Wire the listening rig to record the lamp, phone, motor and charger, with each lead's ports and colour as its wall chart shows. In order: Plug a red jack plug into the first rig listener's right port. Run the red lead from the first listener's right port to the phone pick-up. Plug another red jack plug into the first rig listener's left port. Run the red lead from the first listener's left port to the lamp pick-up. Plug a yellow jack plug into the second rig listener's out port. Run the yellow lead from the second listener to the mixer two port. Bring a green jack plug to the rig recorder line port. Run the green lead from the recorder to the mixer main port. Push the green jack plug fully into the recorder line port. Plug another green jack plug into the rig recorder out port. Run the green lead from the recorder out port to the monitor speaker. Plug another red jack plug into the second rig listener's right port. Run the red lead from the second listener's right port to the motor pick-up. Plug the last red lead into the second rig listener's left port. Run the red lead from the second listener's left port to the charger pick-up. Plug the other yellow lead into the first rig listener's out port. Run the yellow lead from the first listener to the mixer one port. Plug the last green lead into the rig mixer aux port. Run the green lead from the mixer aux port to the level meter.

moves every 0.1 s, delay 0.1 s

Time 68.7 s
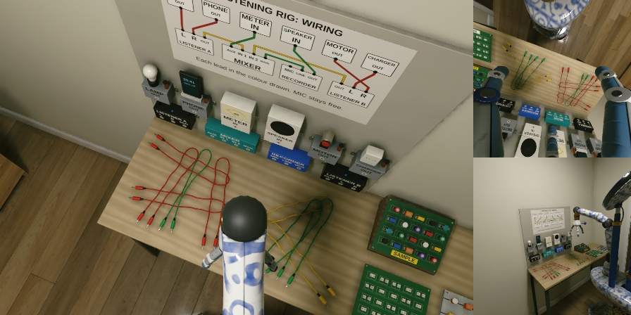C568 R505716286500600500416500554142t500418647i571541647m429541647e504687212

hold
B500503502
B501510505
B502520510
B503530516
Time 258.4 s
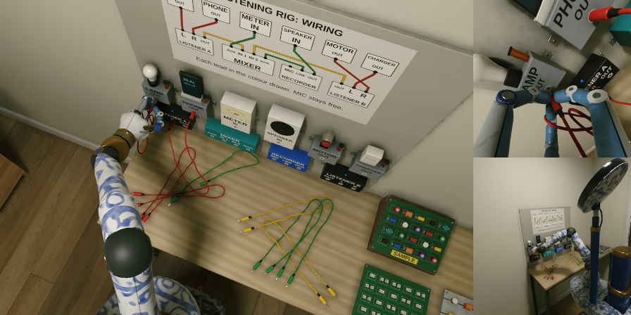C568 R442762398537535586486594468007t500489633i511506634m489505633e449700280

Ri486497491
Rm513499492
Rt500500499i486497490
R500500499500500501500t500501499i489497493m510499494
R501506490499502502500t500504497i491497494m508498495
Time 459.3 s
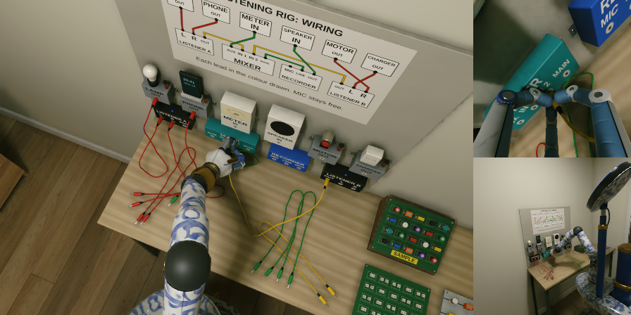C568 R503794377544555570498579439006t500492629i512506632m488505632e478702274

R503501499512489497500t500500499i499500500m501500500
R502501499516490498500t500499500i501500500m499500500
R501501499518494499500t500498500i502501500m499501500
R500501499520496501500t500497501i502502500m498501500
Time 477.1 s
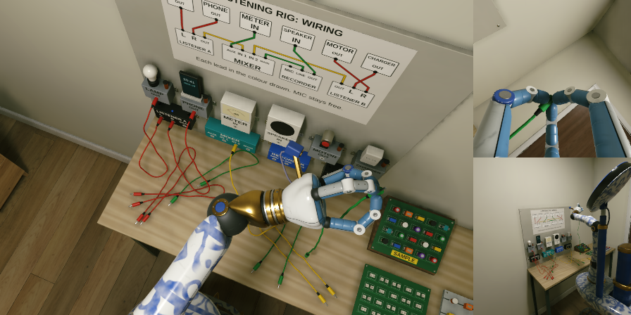C568 R558644294593462504485453413008t500487632i509504631m489506632e454687226

hold
hold
hold
hold
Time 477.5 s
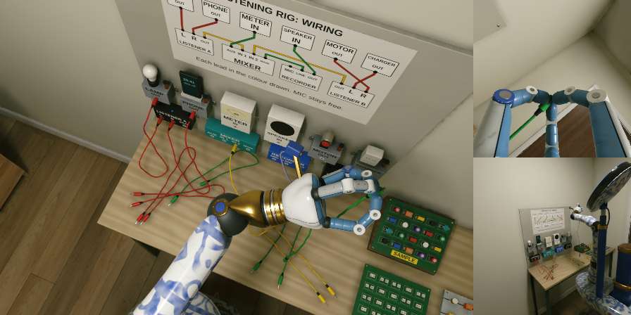C568 R558644294593462504485453413008t500487632i509504631m489506632e454687226

hold
hold
hold
hold
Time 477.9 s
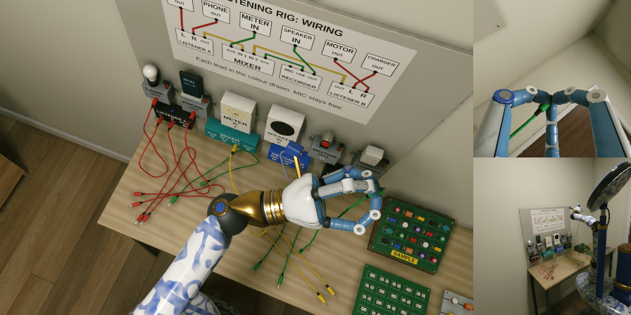C568 R558644294593462504485453413008t500487632i509504631m489506632e454687226

hold
hold
hold
hold
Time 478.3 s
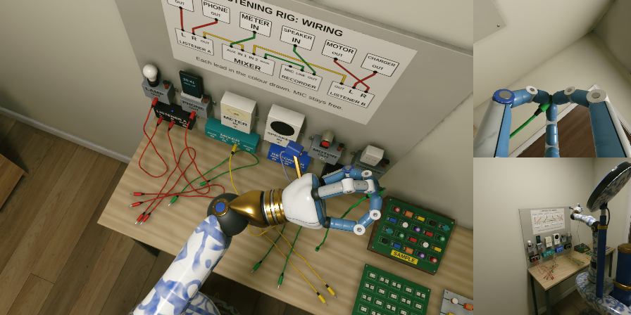C568 R558644294593462504485453413008t500487632i509504631m489506632e454687226

hold
hold
hold
Rt499508494i499500501
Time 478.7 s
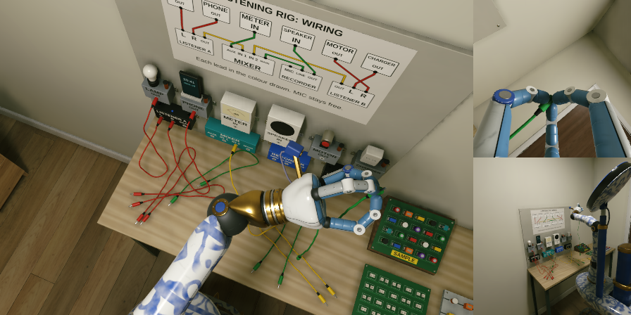C568 R558644294593462504485453413008t500487632i509504631m489506632e454687226

hold
hold
hold
hold
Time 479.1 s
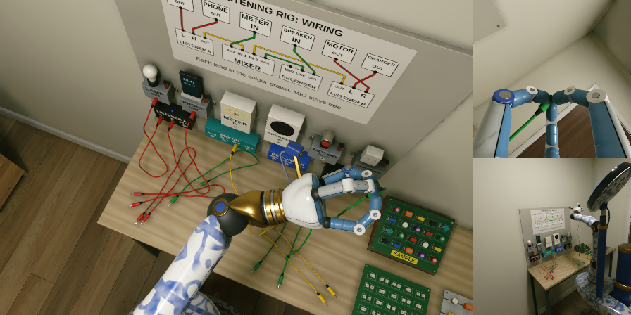C568 R558644294593462504485453413008t500487632i509504631m489506632e454687226

hold
hold
hold
hold
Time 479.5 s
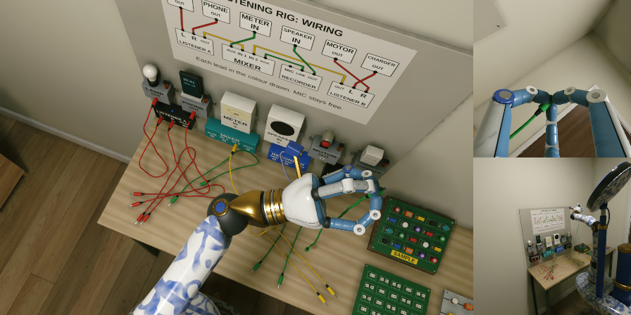C568 R558644294593462504485453413008t500487632i509504631m489506632e454687226

hold
hold
hold
hold
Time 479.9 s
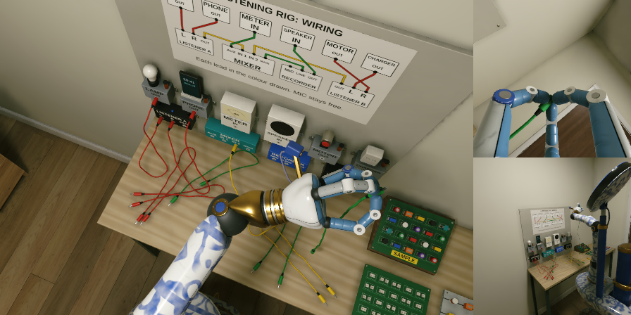C568 R558644294593462504485453413008t500487632i509504631m489506632e454687226

hold
hold
hold
hold
